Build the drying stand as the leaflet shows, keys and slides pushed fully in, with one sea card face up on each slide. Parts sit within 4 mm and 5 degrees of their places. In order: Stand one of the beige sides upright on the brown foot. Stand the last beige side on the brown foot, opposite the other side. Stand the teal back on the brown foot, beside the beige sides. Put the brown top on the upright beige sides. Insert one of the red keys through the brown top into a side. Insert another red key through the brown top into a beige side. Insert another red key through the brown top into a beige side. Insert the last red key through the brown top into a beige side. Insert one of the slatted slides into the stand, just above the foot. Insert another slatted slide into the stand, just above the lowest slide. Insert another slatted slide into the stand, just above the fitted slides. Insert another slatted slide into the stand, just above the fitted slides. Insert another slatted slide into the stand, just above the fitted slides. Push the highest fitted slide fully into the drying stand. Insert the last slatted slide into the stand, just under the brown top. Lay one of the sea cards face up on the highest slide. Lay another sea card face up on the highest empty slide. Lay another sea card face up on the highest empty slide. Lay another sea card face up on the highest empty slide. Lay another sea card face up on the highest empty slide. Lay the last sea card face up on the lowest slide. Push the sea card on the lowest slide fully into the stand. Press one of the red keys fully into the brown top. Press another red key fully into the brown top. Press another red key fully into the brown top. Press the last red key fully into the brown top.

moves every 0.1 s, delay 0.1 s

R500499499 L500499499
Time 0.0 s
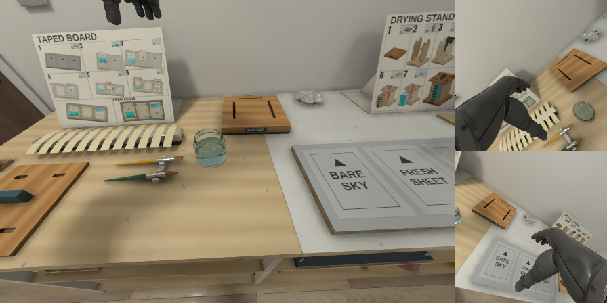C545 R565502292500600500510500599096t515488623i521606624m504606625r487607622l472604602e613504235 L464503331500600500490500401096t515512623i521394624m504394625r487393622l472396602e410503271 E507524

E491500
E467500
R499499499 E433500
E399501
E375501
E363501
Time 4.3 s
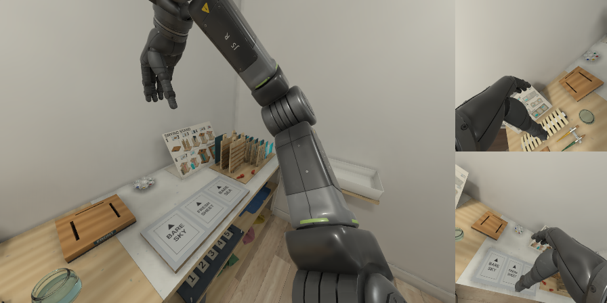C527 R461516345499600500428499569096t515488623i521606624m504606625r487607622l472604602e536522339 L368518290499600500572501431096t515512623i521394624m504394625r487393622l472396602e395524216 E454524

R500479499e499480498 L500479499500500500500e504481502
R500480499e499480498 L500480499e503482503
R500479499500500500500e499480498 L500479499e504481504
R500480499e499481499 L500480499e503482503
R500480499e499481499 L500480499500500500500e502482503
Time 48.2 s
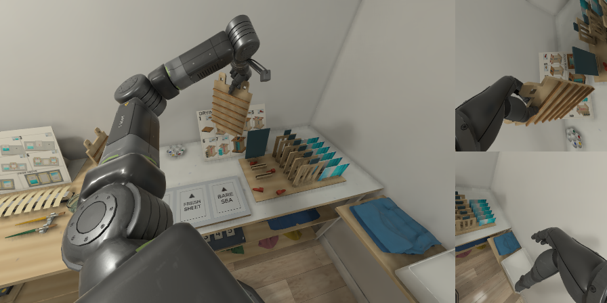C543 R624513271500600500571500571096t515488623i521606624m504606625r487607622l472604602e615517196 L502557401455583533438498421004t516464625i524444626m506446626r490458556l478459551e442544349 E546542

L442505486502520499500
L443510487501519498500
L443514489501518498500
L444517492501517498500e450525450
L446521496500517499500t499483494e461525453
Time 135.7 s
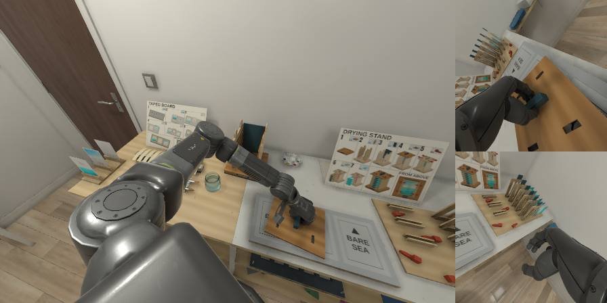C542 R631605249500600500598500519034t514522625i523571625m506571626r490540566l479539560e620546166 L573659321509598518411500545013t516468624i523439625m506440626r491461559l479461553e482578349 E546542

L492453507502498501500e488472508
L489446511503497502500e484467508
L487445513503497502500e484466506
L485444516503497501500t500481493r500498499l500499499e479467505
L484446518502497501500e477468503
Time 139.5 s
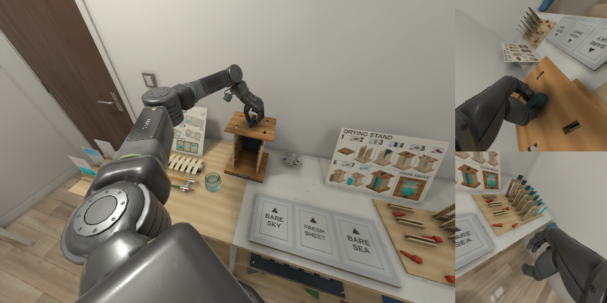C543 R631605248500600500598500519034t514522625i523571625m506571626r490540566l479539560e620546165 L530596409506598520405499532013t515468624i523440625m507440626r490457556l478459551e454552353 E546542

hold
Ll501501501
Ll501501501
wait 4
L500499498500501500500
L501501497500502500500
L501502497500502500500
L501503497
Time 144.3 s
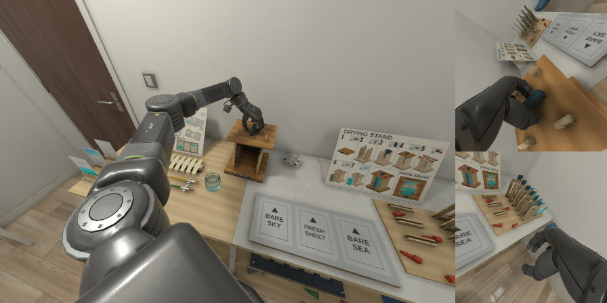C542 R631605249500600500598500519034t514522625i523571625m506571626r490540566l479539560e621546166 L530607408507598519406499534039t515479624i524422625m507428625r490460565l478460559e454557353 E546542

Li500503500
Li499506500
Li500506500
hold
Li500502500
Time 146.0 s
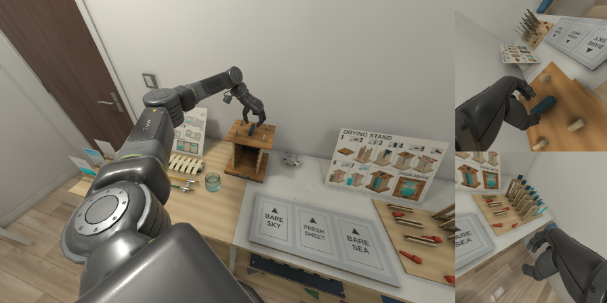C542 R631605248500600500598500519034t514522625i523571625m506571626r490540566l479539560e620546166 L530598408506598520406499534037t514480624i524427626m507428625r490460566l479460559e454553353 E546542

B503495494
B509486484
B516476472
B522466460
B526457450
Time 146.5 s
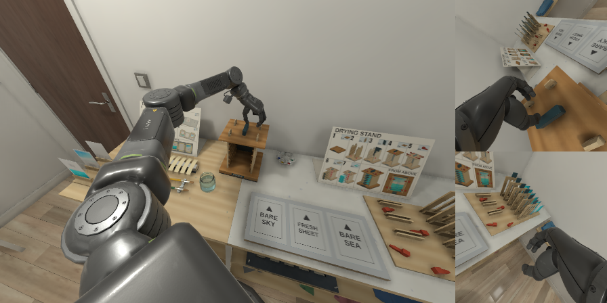C543 R632604248501600500598499519034t514522625i523571625m506571626r490540566l479539560e623546165 L531598408507598519406500534037t514480624i524427626m507428625r490460566l479460559e457553352 E546542

B530449442
B533445437
B535442433
B535441432
B534442433
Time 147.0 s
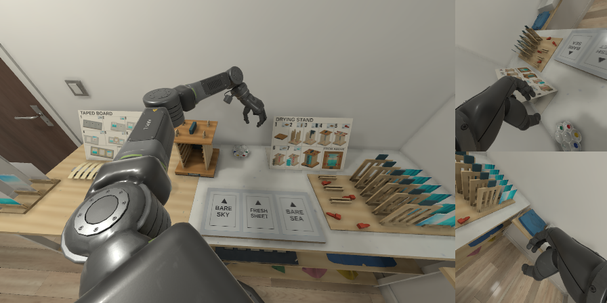C543 R631605248500600500598500519034t514522625i523571625m506571626r490540566l479539560e622546161 L530598408506598519406499534037t514480624i524427626m507428625r490460566l479460559e461553353 E546542

B532446437
B530450442
B526457451
B521466460
B516475471
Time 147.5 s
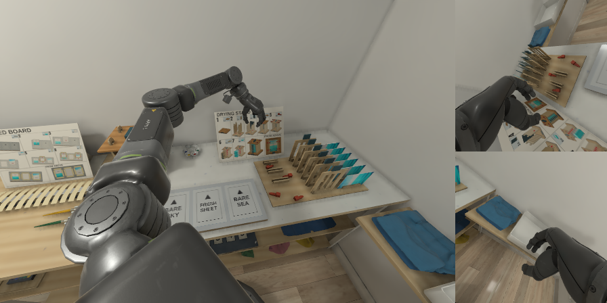C542 R630606248500600501598500519034t514522625i523571625m506571626r490540566l479539560e619546165 L529598408506598520406499534037t514480624i524427626m507428625r490460566l479460559e452553353 E546542

B509486483
L495500502500500499500
hold
hold
hold
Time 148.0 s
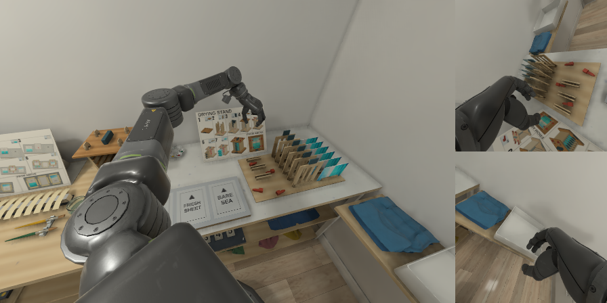C542 R630605249500600500598500519034t514522625i523571625m506571626r490540566l479539560e620546166 L529597408507598520406500534037t514480624i524427626m507428625r490460566l479460559e453553353 E546542

hold
hold
hold
hold
hold
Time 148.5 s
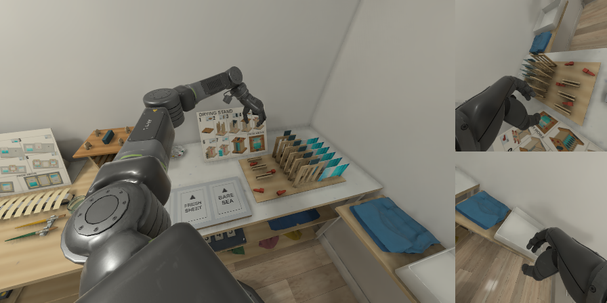C542 R631605249500600500598500519034t514522625i523571625m506571626r490540566l479539560e620546166 L530598408507598520406499534037t514480624i524427626m507428625r490460566l479460559e454553353 E546542

hold
hold
hold
hold
hold
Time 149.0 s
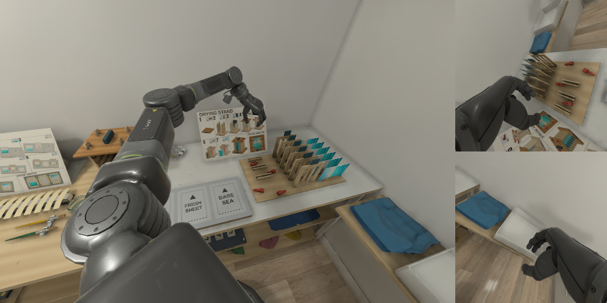C542 R631605249500600500598500519034t514522625i523571625m506571626r490540566l479539560e620546166 L530598408507598520406500534037t514480624i524427626m507428625r490460566l479460559e454553353 E546542

hold
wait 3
Lt500503501i499495501m499504498
Lt500513502i497484502m498517487
Lt500524501i494474500m499527469
Lt501527499i494476498m500524460
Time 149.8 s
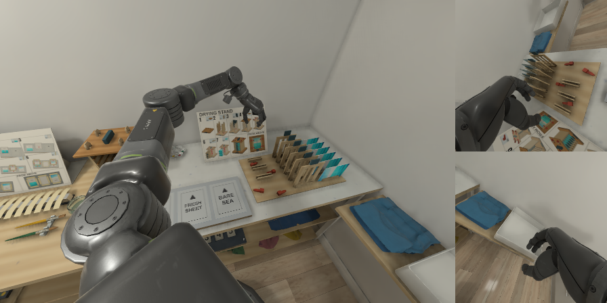C542 R631605248500600500598500519034t514522625i523571625m506571626r490540566l479539560e620546166 L530598408507598520406500534041t514483625i523421627m506433622r490460566l479460559e454553353 E546542

Lt501521497i494483496m501513466
hold
Lm500501492
Lm500499495
Li500497499
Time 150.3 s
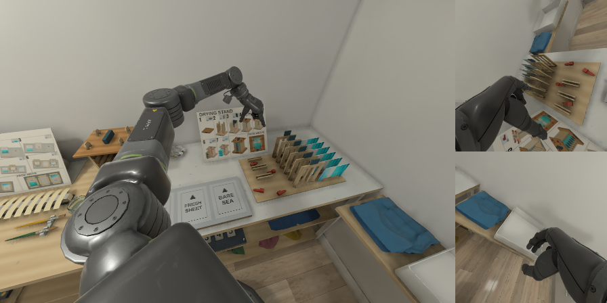C542 R631605248500600500598500519034t514522625i523571625m506571626r490540566l479539560e620546166 L530598408507598520406500534069t515512623i515397625m506458578r490460566l479460559e454553353 E546542

hold
hold
hold
hold
L500504497501497500500t500493502i500503501
L500510495503493500500t500487501i500508501
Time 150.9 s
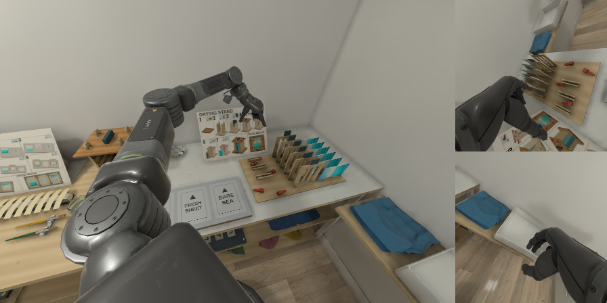C542 R631605248500600500598500519034t514522625i523571625m506571626r490540566l479539560e620546166 L530598408507598520406500534072t515512623i515395624m506456574r490460566l479460559e453554353 E546542

L499519494505488499500t500484501i500512501
L500524493505485499500i500511500
L500528494505482498500t500490500
L502528496504481497500t500488500i500507499
L502529498503480496500t500486500i500511500
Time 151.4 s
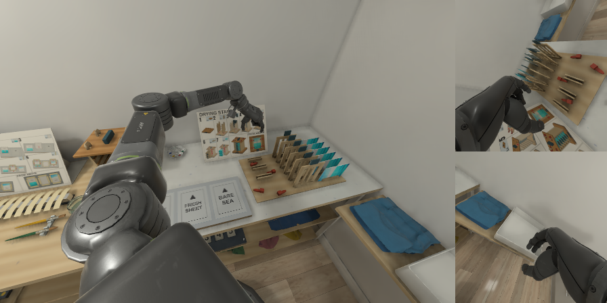C542 R631605248500600500598500519034t514522625i523571625m506571626r490540566l479539560e621546166 L530608406502596528401499513047t515495624i515410625m506456574r490460566l479460559e445556351 E546542

L503528500501480496500i500513500
L503526503499480495500t500498500i500511500e502503501
L504525506498481494500t500499500i500505500e505502501
L505523508497481493500t500501500
L505523509497481492500t500493499i500507499m500500498r500499499l500500499
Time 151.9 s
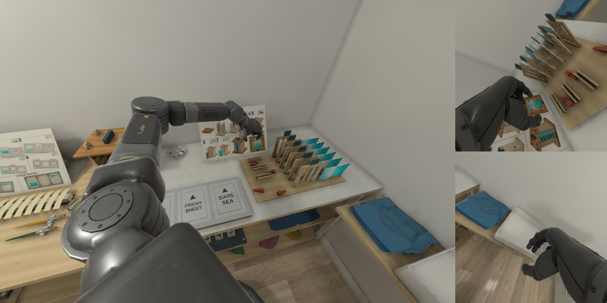C542 R631605249500600500598500519034t514522625i523571625m506571626r490540566l479539560e621546166 L532623408500596529403506478028t515483625i515424625m506456574r490460566l479460559e444558351 E546542

L506521511496481492500t500501500i500501500m501500500r500499500l500500501
L507520511495481491500t500494499i500507499m500500499r500500499l500501500
L508518511495482490500t500501500i500497500m500500501r500500501l500500501
L508518510495482490500
L509516509495483490500
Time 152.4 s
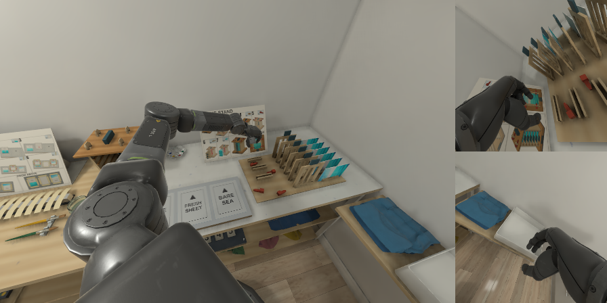C542 R631606249500600500598500519034t514522625i523571625m506571626r490540566l479539560e620546166 L535634413506598521417517447021t516479624i515429625m506457573r490460566l479461559e450564352 E546542

L510516508496483490500
L512515506496482490500
L512515504495482491500
L514514501495482491500
L515513498496481492500
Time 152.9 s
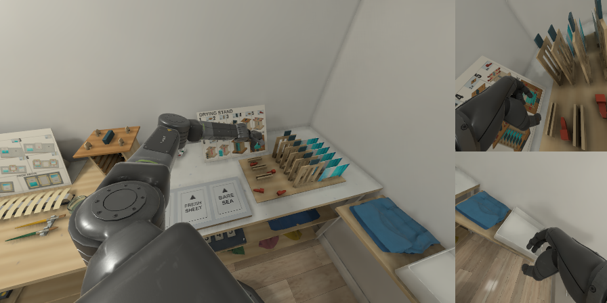C542 R631605249500600500598500519034t514522625i523571625m506571626r490540566l479539560e620546166 L542644417518597516444523421025t515480624i515425625m506457574r490460566l479461560e458575351 E546542

L516512494496480493500e518517497
L516511491496480494500
L517510487496481495500
L518510483495480496500
L519508480494480497500
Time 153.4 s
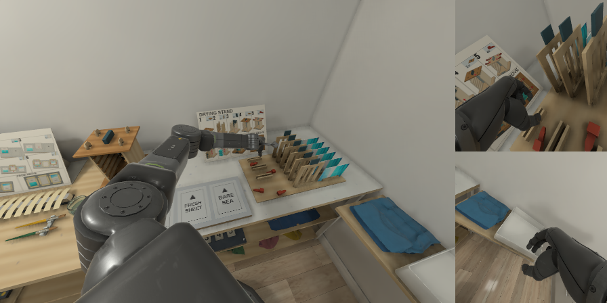C542 R631605248500600500598500519034t514522625i523571625m506571626r490540566l479539560e620546166 L551650413523596515476521405025t515480624i515425625m506457574r490460566l479461560e468584349 E546542

L518508477493481499500
L518506474493481500500
L517505472492481501500
L516503471492482501500e531503493
L514502473492484502500
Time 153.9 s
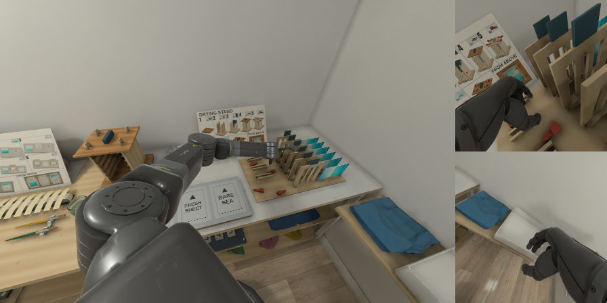C542 R631605248500600500598500519034t514522625i523571625m506571626r490540566l479539560e620546166 L559654402521597511507510401025t515480624i515425625m506457574r490460566l479461560e479588347 E546542

L511500478493488502500
L507500484495492502500
L503499491497496501500
hold
hold
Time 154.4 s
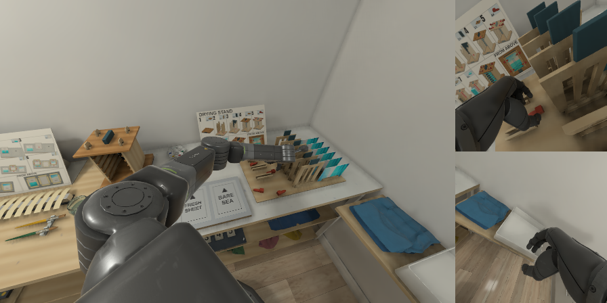C542 R631605248500600500598500519034t514522625i523571625m506571626r490540566l479539560e620546166 L564655392516599505526500404025t515480624i515425625m506457574r490460566l479461560e489588344 E546542

hold
hold
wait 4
L498499501
hold
hold
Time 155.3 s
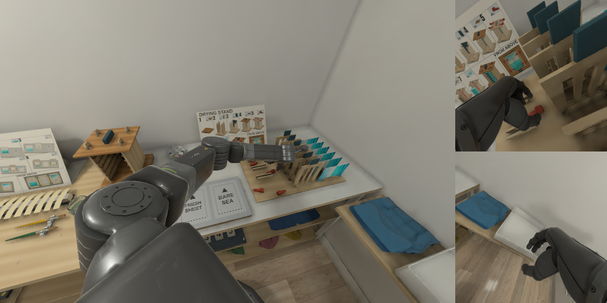C542 R631605248500600500598500519034t514522625i523571625m506571626r490540566l479539560e620546166 L564655392516599504526500404025t515480624i515425625m506457574r490460566l479461560e489588344 E546542

L499499500
hold
L499500500t500498500i500502500
L500504499500499500500t500495500i500504500
L500510498
L500516498501499500500i500503500
L499520499t499497500i499503500
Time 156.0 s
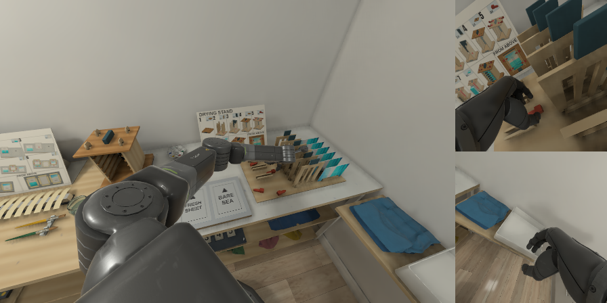C542 R631605248500600500598500519034t514522625i523571625m506571626r490540566l479539560e620546166 L565657392516599504527500404020t516477624i516428625m506457574r490460566l479461560e490589343 E546542

L499518499i499503500
L498513500t500497500i500503500
L499506500500500499500t500497500i500504500
Lt500497500
Lt500497500i500503500
